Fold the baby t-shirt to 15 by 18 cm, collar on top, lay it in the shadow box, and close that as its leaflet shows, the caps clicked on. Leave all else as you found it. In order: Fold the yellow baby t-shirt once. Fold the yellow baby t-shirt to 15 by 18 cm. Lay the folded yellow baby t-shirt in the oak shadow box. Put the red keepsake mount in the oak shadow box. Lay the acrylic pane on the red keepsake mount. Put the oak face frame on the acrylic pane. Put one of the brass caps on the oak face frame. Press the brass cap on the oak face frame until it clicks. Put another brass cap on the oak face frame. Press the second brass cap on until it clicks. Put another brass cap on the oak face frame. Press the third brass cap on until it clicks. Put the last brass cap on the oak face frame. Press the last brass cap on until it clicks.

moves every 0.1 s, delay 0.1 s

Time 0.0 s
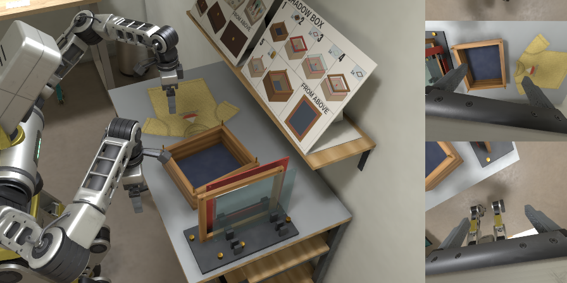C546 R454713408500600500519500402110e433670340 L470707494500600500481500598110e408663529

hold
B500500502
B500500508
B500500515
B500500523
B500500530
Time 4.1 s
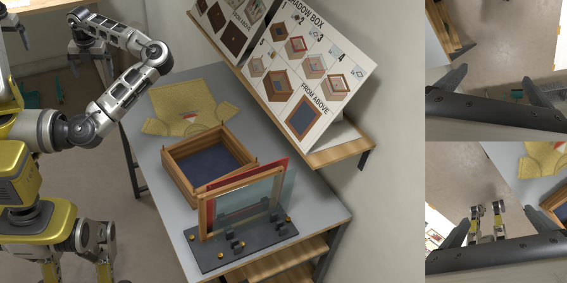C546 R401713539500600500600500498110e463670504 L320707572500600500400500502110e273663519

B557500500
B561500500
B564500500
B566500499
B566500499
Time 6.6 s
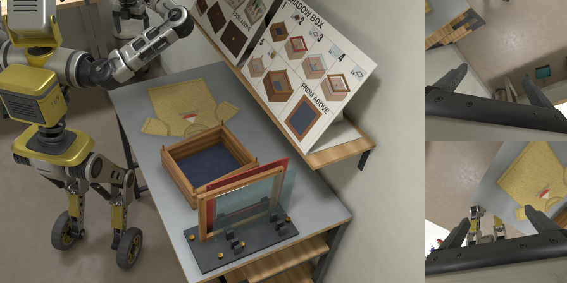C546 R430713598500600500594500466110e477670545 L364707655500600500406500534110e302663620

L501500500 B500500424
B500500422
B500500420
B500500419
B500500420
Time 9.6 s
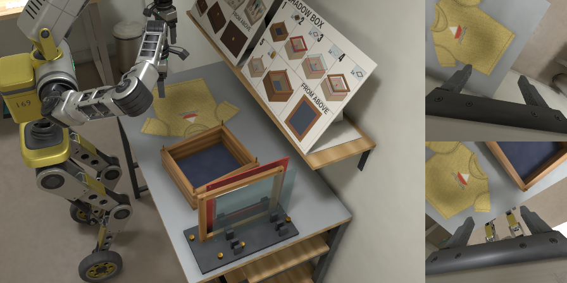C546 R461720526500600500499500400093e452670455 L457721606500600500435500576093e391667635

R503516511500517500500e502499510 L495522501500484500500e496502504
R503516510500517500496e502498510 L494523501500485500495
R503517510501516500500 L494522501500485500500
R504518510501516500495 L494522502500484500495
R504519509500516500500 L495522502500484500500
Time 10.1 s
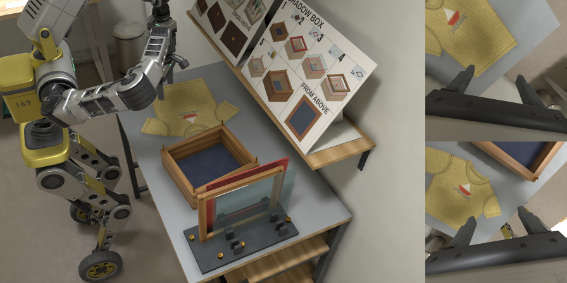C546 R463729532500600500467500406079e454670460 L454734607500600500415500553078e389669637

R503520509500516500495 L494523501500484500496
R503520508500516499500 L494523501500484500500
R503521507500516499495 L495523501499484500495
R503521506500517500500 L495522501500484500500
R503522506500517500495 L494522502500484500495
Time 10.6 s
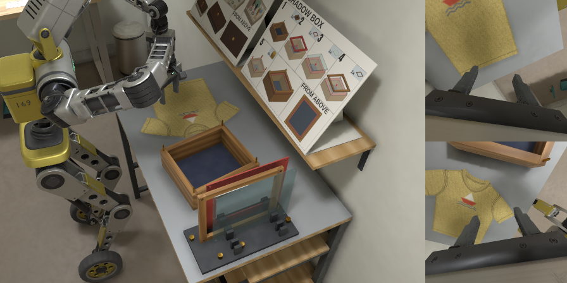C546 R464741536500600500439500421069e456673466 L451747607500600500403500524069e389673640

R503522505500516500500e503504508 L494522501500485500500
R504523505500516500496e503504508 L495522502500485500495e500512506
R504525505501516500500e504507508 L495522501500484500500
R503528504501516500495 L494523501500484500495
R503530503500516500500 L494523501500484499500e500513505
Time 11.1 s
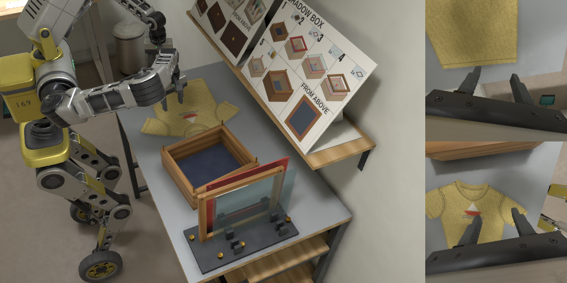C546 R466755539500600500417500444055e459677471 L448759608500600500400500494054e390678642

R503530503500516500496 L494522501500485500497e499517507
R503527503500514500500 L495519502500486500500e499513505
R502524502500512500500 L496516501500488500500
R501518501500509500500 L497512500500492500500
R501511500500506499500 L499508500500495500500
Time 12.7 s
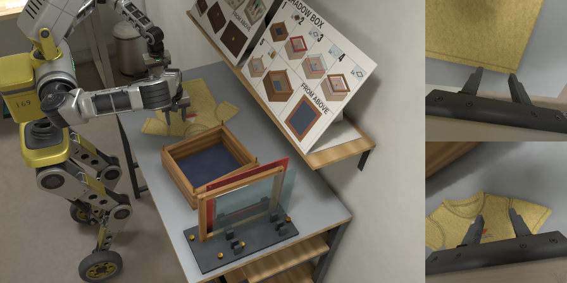C546 R468775540500600500405500468051e462687477 L445775609500600500405500468051e391690645

R500514500 L500513500
R500514500 L500514500
R500514500 L499514500
R499514500 L499514500
R500512500 L500512500
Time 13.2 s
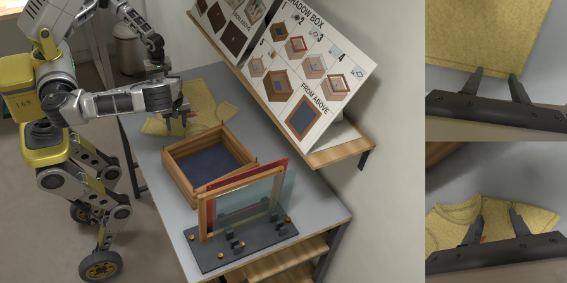C546 R468783540500600500405500468051e463692479 L445783609500600500405500468051e392694644

R500510500 L500510500
R500507500 L501507500
R500504500 L500505500
R500502500500500500497 L500503500500500500497
hold
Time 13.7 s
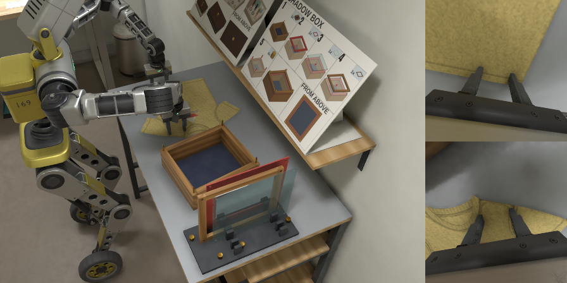C546 R468787540500600500405500468051e463694479 L445787609500600500405500468051e393695644

hold
hold
hold
R500502500500500501495 L499501500500500500495
hold
hold
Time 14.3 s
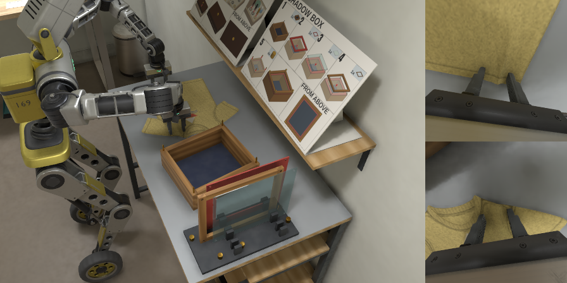C546 R468787540500600500405500468043e463694479 L445787609500600500405500468043e393695644

L500501500
R500501499500500500494 L500501500500500500494
hold
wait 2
R500502500500500500494 L500501500500500500494
hold
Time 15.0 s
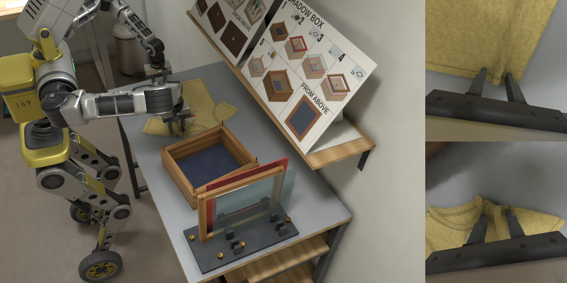C546 R468787540500600500405500468031e463694479 L445787609500600500405500468032e393695644

hold
hold
R499501499500500500494 L500501500500500501493
hold
hold
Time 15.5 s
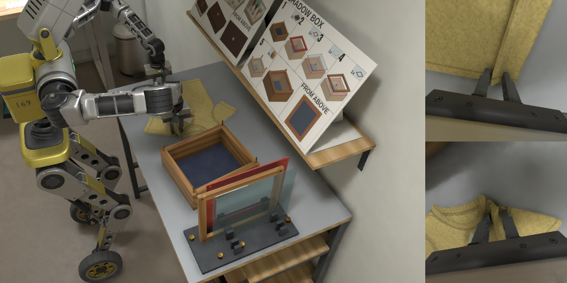C546 R468787540501600501405501468025e463694479 L445787609500600500405500468025e393695644

hold
R500502500499500501494 L500501500500500500495
hold
hold
hold
R500502500500500500494 L500501500500500500493
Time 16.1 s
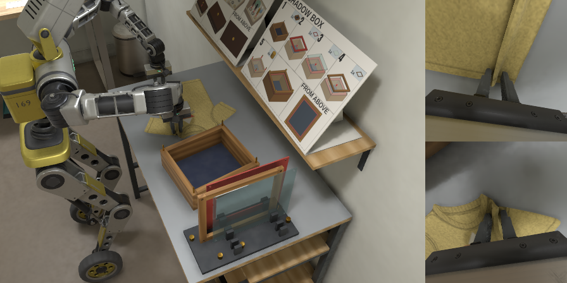C546 R468787540500600500405500468019e463694479 L445787609500600500405500468020e393695644

hold
hold
hold
R500501499500500500495 L500501500500500500495
hold
hold
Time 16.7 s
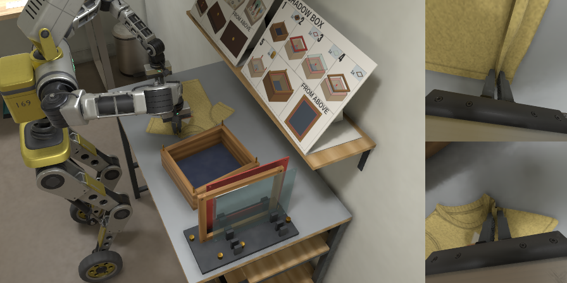C546 R468787540500600500405500468008e463694479 L445787609500600500405500468007e393695644

hold
R500502499500500500495 L500501500500500500495
hold
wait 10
R499497499 L499496500
R499491499 L499491500
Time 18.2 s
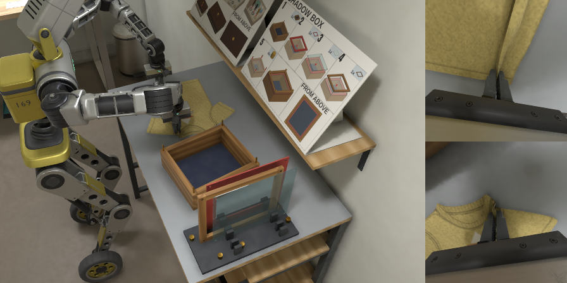C546 R468787540501600501405501468004e463693479 L445787609500600500405500468004e393695644

R500484500 L500484500
R500479500e498486497 L500478500
R499477499e497484496 L499477500
R499477499 L499478500
R499477500 L499478500
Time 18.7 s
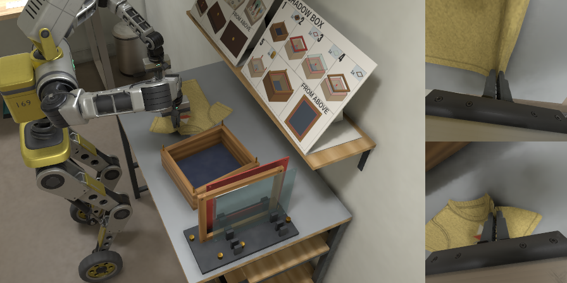C546 R467777540501600500405501468004e462686476 L444777609500600500405500468004e390690645

R499477499 L499477500e494487501
R498478499 L498477500e493486501
R498478499 L497478499
R497478499 L497478499
R496478499 L497478499
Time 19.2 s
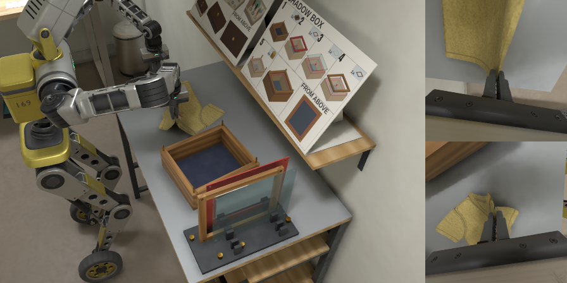C546 R466764540501600501405501468004e460680473 L443764608500600500405500468004e386684646

R495478498 L496478498
R495478498 L495478498
R495478498 L494477498
R494478498 L494478498
R493478498 L494479498
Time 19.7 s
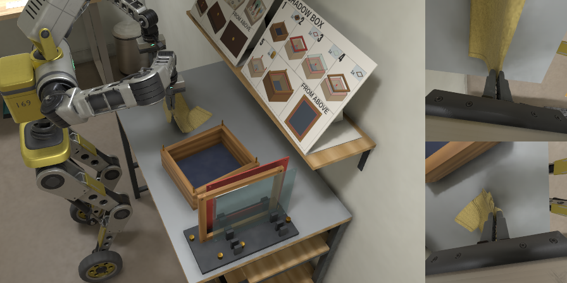C546 R464752539501600501405501468004e457674469 L440751607500600500405500468004e382679647

R494479498 L494479498
R494479497e494488496 L493479497e492489499
R493479497e493487496 L493479497e492489499
R492479497 L492479498e492492500
R492480497 L492480498e492493500
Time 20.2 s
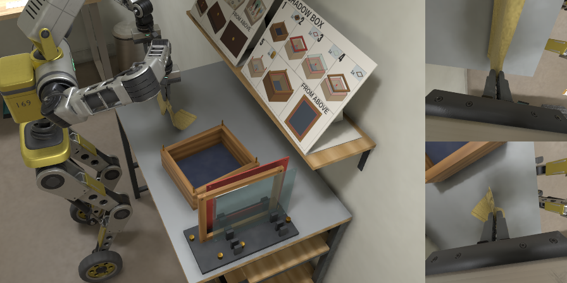C546 R460740537500600500405501468004e454668467 L437739606500600500405500468004e377674647

R492480497 L491481497e492493500
R491481497 L491480496e492493500
R489481496 L490480496e491493500
R489481496 L489481496e490493500
R488481496499501501500 L489481496
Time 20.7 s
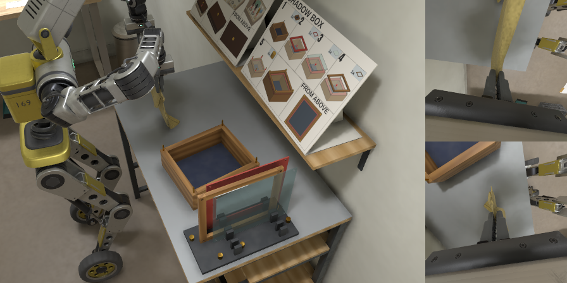C546 R454729535501600500405501468004e451663464 L431728604500600500405500468004e372670647

R488481496 L488481496
R488481495500500500500 L487482496
R487482495 L487482495
R488484496 L488484495
R490487497 L490487497
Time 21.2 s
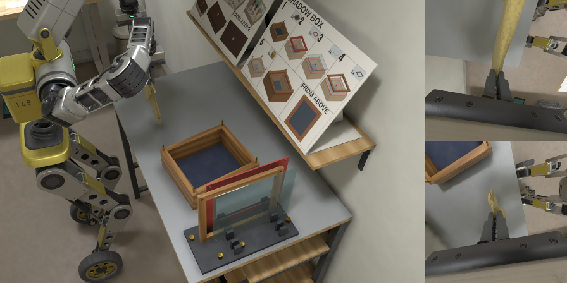C546 R448718533500600500405500468004e447659461 L424718602500600500405500468004e368667647

R493491497 L493491498
R495494498 L496494498
L498497499
R499499500 L499499500
hold
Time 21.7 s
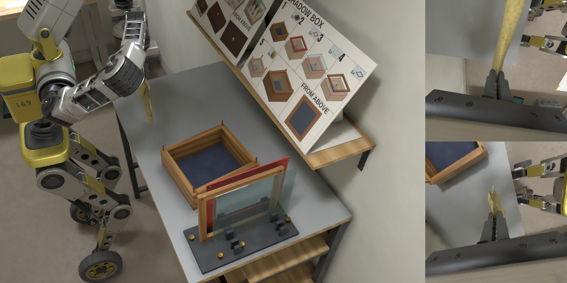C546 R445715532500600500405500468004e446658460 L421714601500600500405500468004e366667647

hold
hold
R502503500 L502503501
R505507501 L504507502
R508510503 L507510502
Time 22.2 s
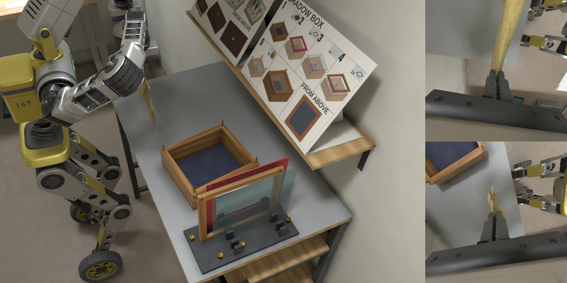C546 R445715532500600500405500468004e446659460 L422715601500600500405500468004e367667647

R510512504 L510512503
R511512504 L512512504
R512511504 L512511505e506501499
R512510504 L512510505e506500498
R513509505e503502505 L513509504
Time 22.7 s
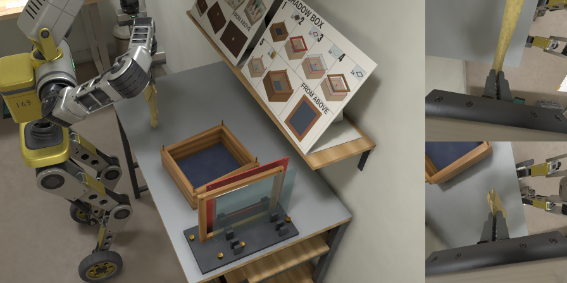C546 R451722534500600500405500468004e449662462 L428722603500600500405500468004e371669646

R513509505 L513509505
R513510505 L513510505
R513510504 L513510504
R512511504 L513510504
R512511504 L512511504
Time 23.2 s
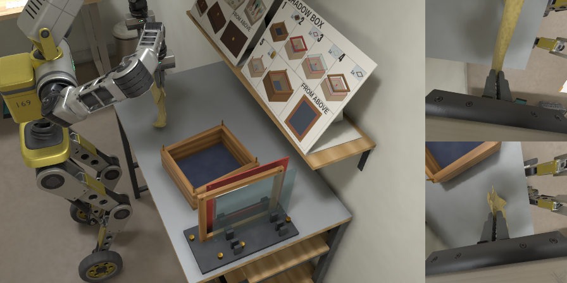C546 R458727537500600500405500468004e452664466 L435727606500600500405500468004e376670646

R512511504 L511511505
R511511504 L511511505
R511511504 L512511504
R512511504 L512512504
R512511504 L512511504
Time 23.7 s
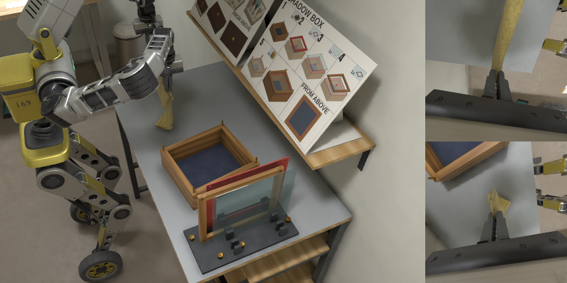C546 R465733539500600500405500468004e455668469 L442733608500600500405500468004e381673645

R512511505 L511511504
R511512504 L511511504
R511512504 L512512505
R512511504 L512512504
R512511504 L511511504
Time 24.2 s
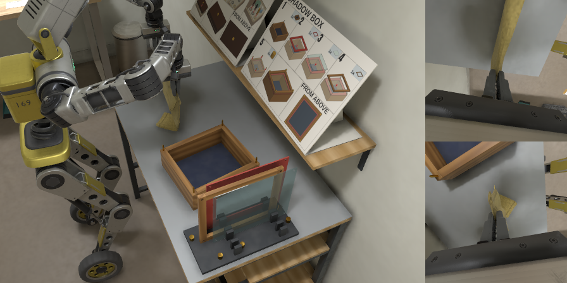C546 R471740541500600500405500468004e457672472 L448740610500600500405500468004e386676643

R511512504 L511511504
R511512504 L511512504
R511511504e502504508 L512512504
R511511504 L512512504
R511511504 L511511504e508503496
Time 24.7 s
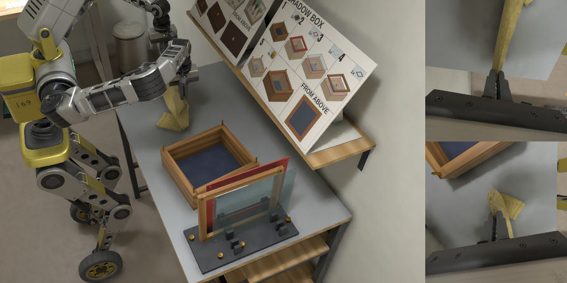C546 R478746543500600500405500468004e459676476 L455746612500600500405500468004e391680642

R511512504 L511511504e507503496
R511512504 L511511504e508505496
R510510504 L509511504
R508509503 L508509503
R506506502 L506506502
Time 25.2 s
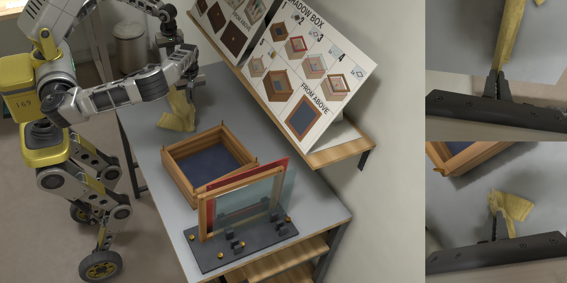C546 R483752545500600500405500468004e460680480 L460752614500600500405500468004e395682639

R504504501 L504504501
hold
hold
R500500500
hold
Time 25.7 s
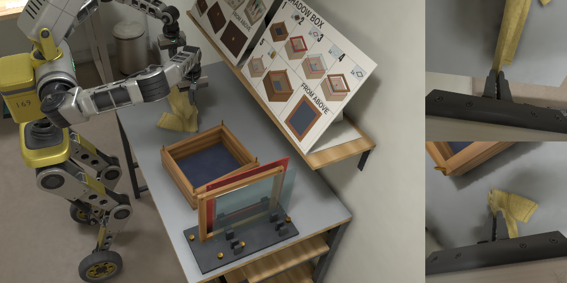C546 R485754546500600500405500468004e460681480 L462754614500600500405500468004e396683639

hold
hold
hold
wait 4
R497501499500500499500 L498501500500500499500
R495503498501500498500 L495503498500500498500
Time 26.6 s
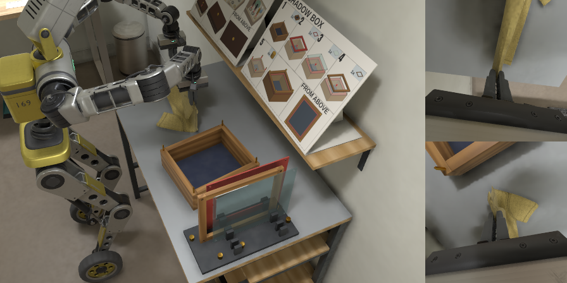C546 R485754546500600500405500468004e460681480 L462754614500600500405500468004e395683639

R492504497501500497500 L492505497501501497500
R490506496501500497500 L491506497502500496500
R490507496501500496500 L490507497501500496500
R490508497502500496500 L490507496501500496500
R490508497502500496500 L490508497502500495500
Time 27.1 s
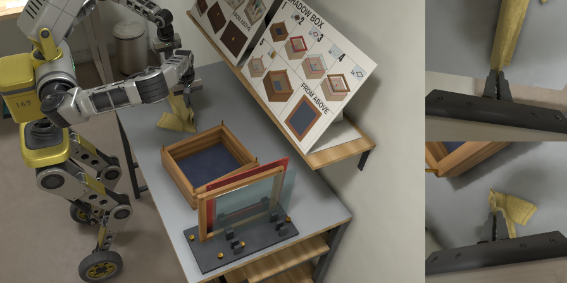C546 R480757544507600502405507468004e460680476 L457757613507600502405507468004e390683643

R491508496502500495500 L490508496502500495500
R491508496502500495500 L491508496502500495500
R491508497502500495500 L491508497502500495500
R491508497501500495500 L491508497502500495500
R491508497501500495500 L491508497502500495500
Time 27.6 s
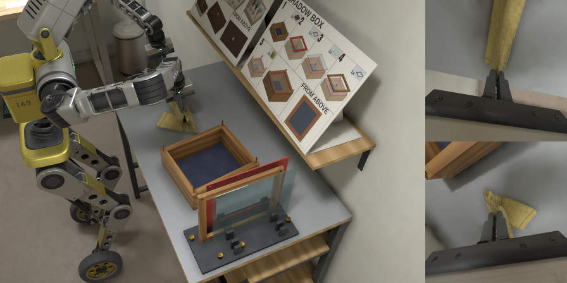C546 R475762542516599506407517469004e459678473 L452762611516599506407517469004e386683646

R491509497502500495500 L491509497502500495500
R491509496502500495500e499497499 L491509497501500495500
R491508497502500495500e499496501 L491509497501500495500
R491508497502500495500 L491509497502500495500
R491509496501500495500 L491509497502500495500e494510505
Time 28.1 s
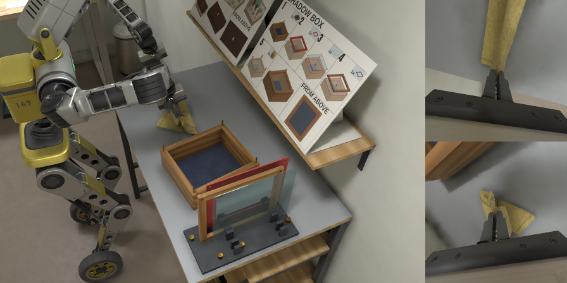C546 R470766541526596509409527469004e459677474 L446766610526596508409527469004e382685648

R491510496502500495500e502508500 L491509497502500494500e493513506
R491509498502500495500e504514497 L492509497502500494500e494510505
R492508497502500494500e504513497 L492508497502500495500
R492509497502500494500e503508501 L491508497502500495500
R491509497502500495500 L491509497502500494500e494514504
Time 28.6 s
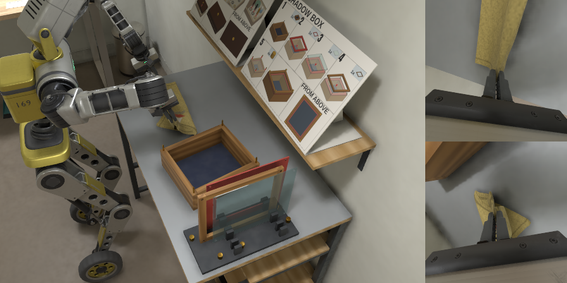C546 R465771539536593512412538471004e461682473 L442771608535593512412537471004e379690651

R491509497502500495500 L492510497502500494500e493520505
R492509497502500495500 L492509498502500495500
R492509497502500495500 L492508498502500495500
R492509497501500494500 L492509497502500495500
R492510497501500495500 L492510497502500495500
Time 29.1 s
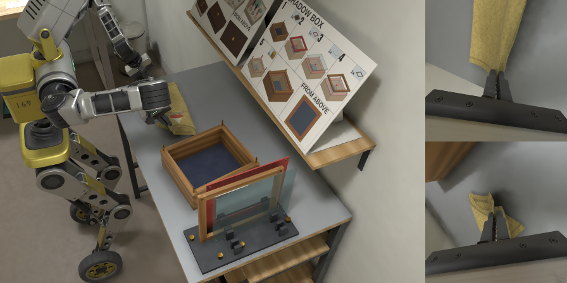C546 R460776537545588516416547472004e462688476 L437776606545588515416547472004e376698653

R492510497502500495500 L491510498502500495500
R492509496502500496500 L491509497501500496500e496515502
R491509497501500496500 L492509497501500496500
R493508498501500496500 L493508498501500496500e494515501
R494507498501500497500 L494507498501500497500e495513501
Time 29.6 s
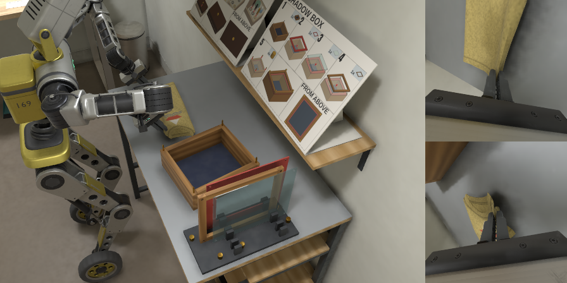C546 R455782536552584518421555473004e463694480 L432782605552584517421555473004e374706654

R496505498 L496506498501500498500
R497504499500500499500 L497504499
L498501500501500499500
hold
L500500500500500500500
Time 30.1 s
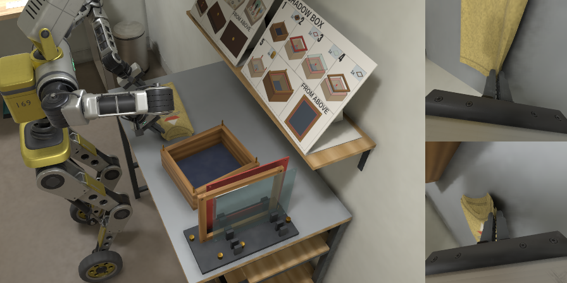C546 R454784536554582518422557474004e463697482 L430784604555582518422558474004e373708654

hold
L501500500
R500500499500500500510 L501500500500500500510
R500500499500500500506 L500500500500500500506
R500500500500500500504 L500500500500500500506
